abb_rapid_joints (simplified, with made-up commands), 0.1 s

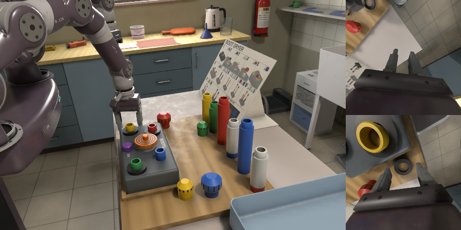R joints -53 59 11 78 0 31 -20, 342 188 55, 0 0 -100, -96 28 0, 67. L joints 39 9 22 111 -1 39 1, 319 399 252, 0 0 -100, -64 77 0, 30. Torso joints 807. Base. Camera 333 -693 538, 17 87 -46, 97 -23 -7
T_ROB_R: MoveAbsJ [-53.2,59.4,10.8,78.3,0.1,31.4,-20.3], v10, fine, tool0;
T_ROB_R: g_MoveTo 66.7;
T_ROB_L: MoveAbsJ [38.8,8.6,22.1,110.6,-0.5,38.6,1.1], v10, fine, tool0;
T_ROB_L: g_MoveTo 30.3;
Set_torso [807.0];
Set_base [0.0,0.0,0.0];

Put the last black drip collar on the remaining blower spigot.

T_ROB_R: MoveAbsJ [-53.2,59.7,10.8,78.1,0.1,31.1,-20.2], v20, fine, tool0;
T_ROB_L: MoveAbsJ [38.8,8.6,22.1,110.5,-0.5,38.7,1.1], v10, fine, tool0;
